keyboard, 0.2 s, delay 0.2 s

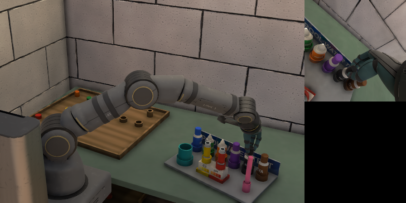R 337 727 1165, 0 100 1, 66 -1 75, 16, tips 13 24 104, 20 53 105, 5 52 105. Base. Camera 1692, 1 44 90, 100 -2 0

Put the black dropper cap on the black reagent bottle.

> r1 z3 thumb 0 -3 0 index 0 2 0 middle 0 2 0
